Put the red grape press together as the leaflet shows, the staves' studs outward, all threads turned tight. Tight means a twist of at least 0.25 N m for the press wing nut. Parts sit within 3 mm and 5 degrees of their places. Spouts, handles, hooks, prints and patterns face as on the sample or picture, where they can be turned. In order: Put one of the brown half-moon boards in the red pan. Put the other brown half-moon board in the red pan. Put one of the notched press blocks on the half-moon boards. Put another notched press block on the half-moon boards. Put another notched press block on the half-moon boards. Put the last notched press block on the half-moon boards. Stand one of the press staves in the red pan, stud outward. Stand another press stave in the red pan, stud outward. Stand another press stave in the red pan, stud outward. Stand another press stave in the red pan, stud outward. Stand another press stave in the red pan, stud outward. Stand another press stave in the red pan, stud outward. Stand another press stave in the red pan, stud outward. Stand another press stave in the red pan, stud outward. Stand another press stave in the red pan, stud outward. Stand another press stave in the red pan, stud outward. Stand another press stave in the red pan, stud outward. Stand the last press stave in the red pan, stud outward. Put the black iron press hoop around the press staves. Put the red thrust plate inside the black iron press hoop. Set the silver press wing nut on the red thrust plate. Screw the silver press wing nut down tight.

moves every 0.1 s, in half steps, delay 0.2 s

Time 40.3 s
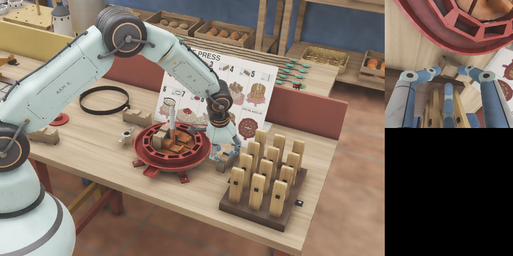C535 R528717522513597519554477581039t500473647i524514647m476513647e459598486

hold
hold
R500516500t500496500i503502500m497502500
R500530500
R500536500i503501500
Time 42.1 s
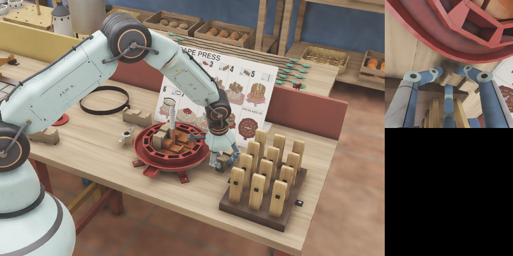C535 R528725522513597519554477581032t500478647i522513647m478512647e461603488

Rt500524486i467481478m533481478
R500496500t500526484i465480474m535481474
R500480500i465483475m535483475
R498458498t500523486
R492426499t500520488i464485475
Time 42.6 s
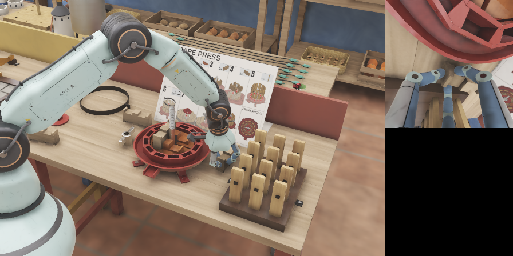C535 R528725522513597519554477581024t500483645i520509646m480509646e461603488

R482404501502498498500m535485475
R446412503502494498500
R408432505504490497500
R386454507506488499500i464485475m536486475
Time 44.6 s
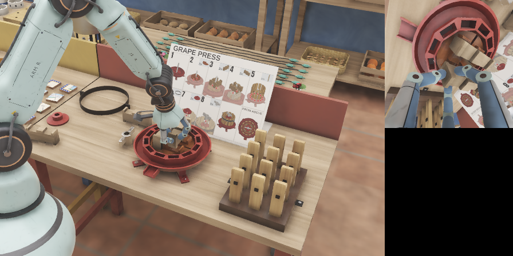C535 R488703525514595527541469586023t500486644i520509645m481509645e432574483

R498524500
R500520500t500515492i462488474m538488474
R500516500
R500514500
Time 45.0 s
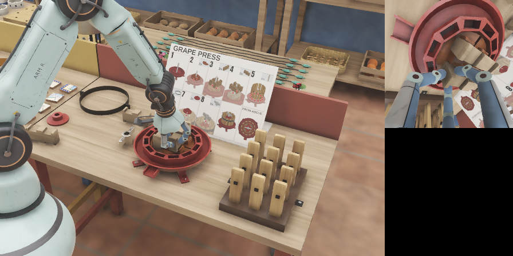C535 R489708525514595528541469586023t500486644i520509645m481509645e435576484

R500508500
hold
Rt500514493m538489474
hold
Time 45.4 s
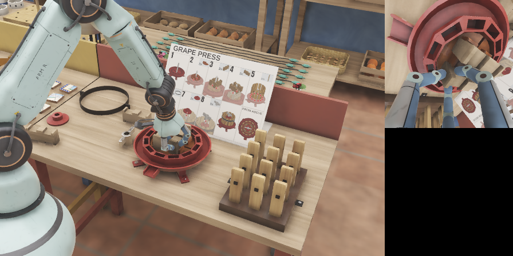C535 R489710525514595528540469586023t500486644i520510645m481509645e437578486

Rt500510495i471487482m529488482
R500502500t500503499i488497496m511497496
Rt500499500i501501500m499500500
Rt500497500i502502500m498502500
R500500502t500496500i503502500m497502500
R500486502
R500466500t500498500
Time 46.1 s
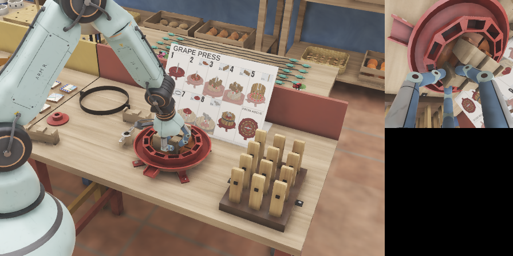C535 R488710525514595528541469586027t500484644i522511646m479510646e437578485

R496450499500498498500t500497500i499500500
R484448501498494498500t500494501i500501500m500501500
R444468505494476499500t500494502
R400494511489456498500t500495502m500502501
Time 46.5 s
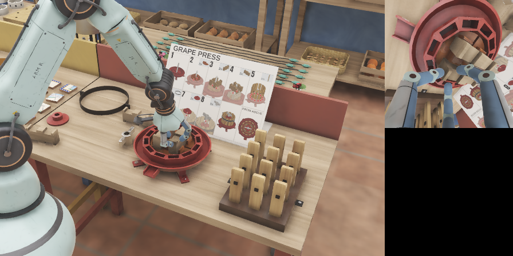C535 R488704525514595528540468586032t500480644i524512646m477512646e433574483

R379510514488448498500i500501501
R371514516488444498500t500498501
R371516518490444500500
R372516522492442499500
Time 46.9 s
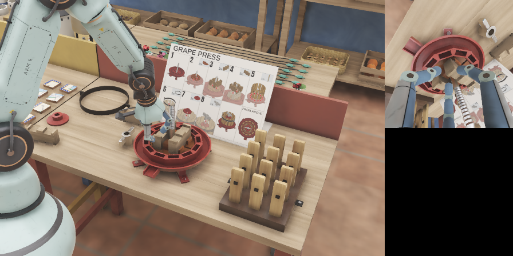C535 R470701527509596525514474596037t500474646i524513646m477513647e423569482

R372516526492442501500t500499500
R373518532492442503500
R374516537494440503500
R377516543497440505500
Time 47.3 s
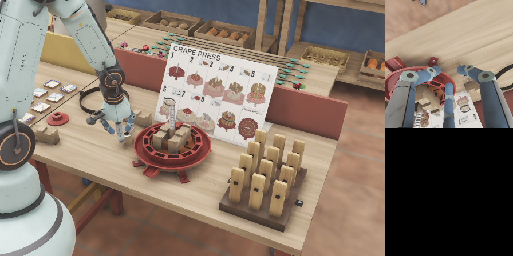C535 R442704532501598520473481594038t500473647i523513647m477514647e414567485

R380516549497442505500
R381516555499442506500
R382516558501442506500
R382516560501442508500
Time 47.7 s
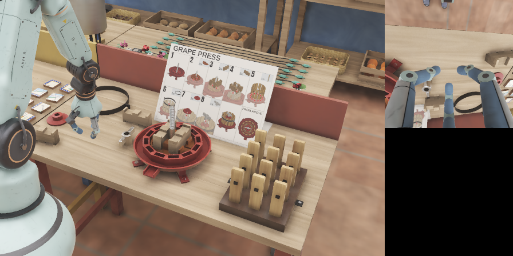C535 R415708541492599514435484574039t500472647i523513647m477514647e407569493

R388516559501446508500
R398518556503450508500
R435528537503468508500
R472536517503486506500
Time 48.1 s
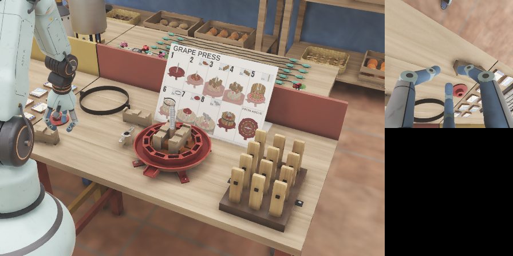C535 R389712553483598508411481541039t500472647i523513647m477514647e398574504

R493526507
hold
hold
hold
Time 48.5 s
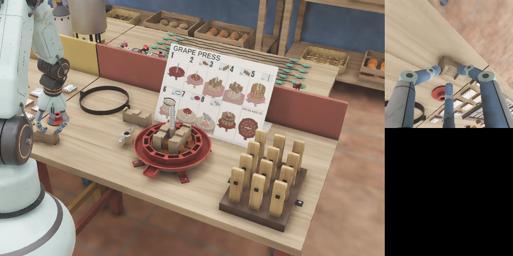C535 R380718558479598507406478526039t500472647i523513647m477514647e395580511

R502516500t500497500i503502500m497502500
R502532502
R500536502t500497500
R500530502
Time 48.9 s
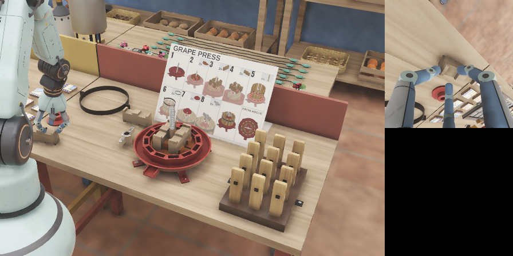C535 R380719558479597507406478526040t500472647i524514647m476514647e395581512

R500518500
hold
hold
Rt500505500i495497500m505497500
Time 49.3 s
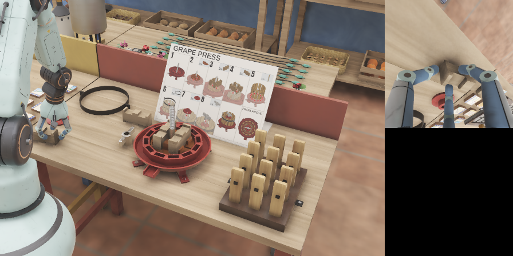C535 R380725559479597507406478527046t500469647i526515647m474516647e396585517

hold
Rt500505500i495497500m505497500
Rt500505500i494497500m505497500
Rt500505500i498499500m505497500
Rt500505500m501499499
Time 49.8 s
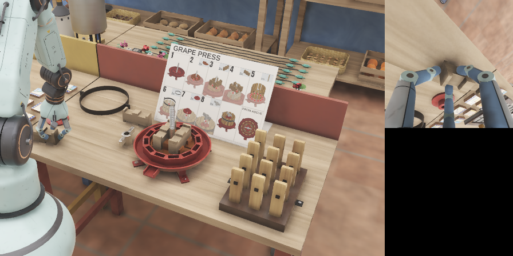C535 R380725558479597507406478527036t500474647i523513647m478513647e396585516

Rt500505500i499500499
Rt500505498i491495496m509495496
Rt500515493i477487488m523487488
Rt500524486i466481477m535480477
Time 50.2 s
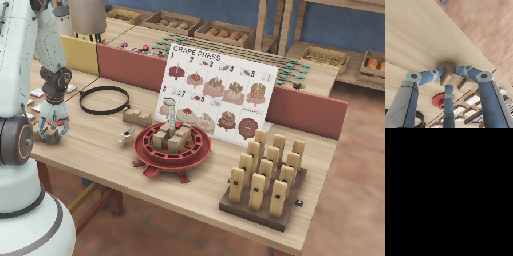C535 R380725558479597507406478527032t500479647i522513647m478512647e396585516

R500496500t500527484i463480473m537480473
R500480500
R506460499t500524485i463483473m536483474
R533444503
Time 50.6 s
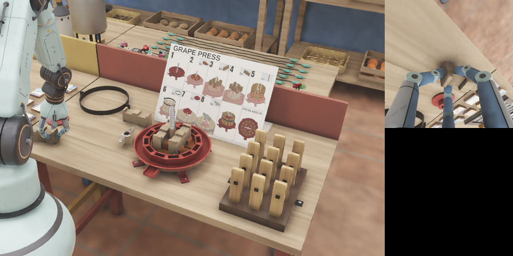C535 R380725558479597507406478527025t500482645i520509646m481509646e396585516

R566436505500502500500m537483474
R594438506500504502500
R610446506500506502500
R615452507
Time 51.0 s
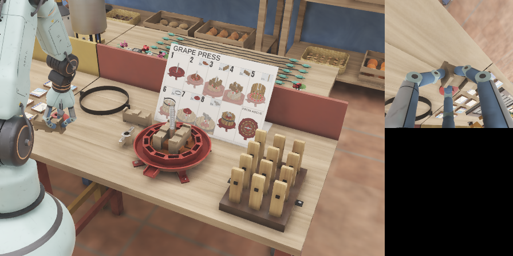C535 R390712559479597508407478528024t500484644i520509646m481509646e399578509

R617452511500504502500
R615452509500504502500t500522487i462484473m537483473
R615452509500506500500
R615452507500506500500
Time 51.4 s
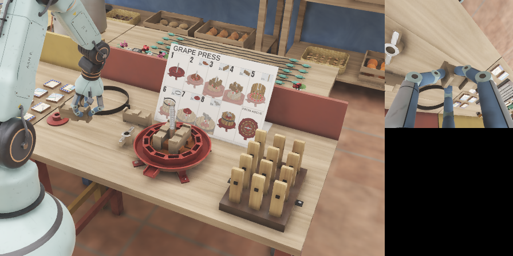C535 R415701561477597509408476531024t500484644i520509646m481510646e409575502

R614454505500504502500
R614454505500504502500
R618454502500504500500
R617458496500504500500t500521488m538484473
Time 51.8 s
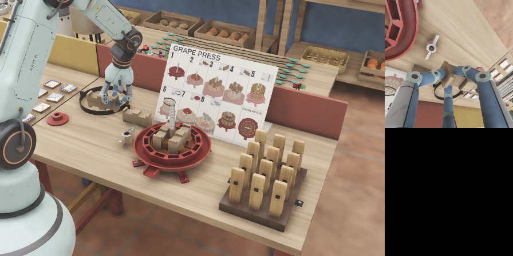C535 R441691562476597510410474534024t500484644i520510646m481510646e417575498

R618460490500506502500
R621466482500506502500
R617472474502504500500i461484472m538484472
R611482459502504500500
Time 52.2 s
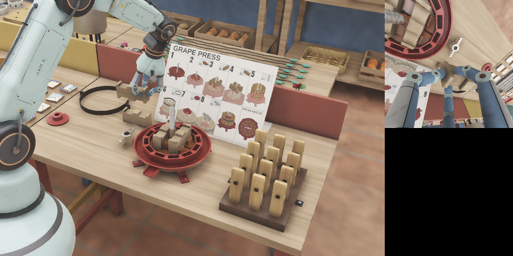C535 R467682560476596511411473538024t500484644i520510646m481510646e428579497

R606494442500506502500
R594512433
R580528436500504500500
R557546452
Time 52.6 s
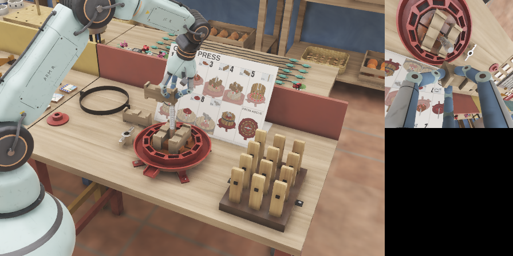C535 R490679550475596512413472540024t500484644i520510646m481510646e440585495

R533556470t500520489i460485471m539484472
R516556485500500500500
R505542495
R502524498i461485472m538485473
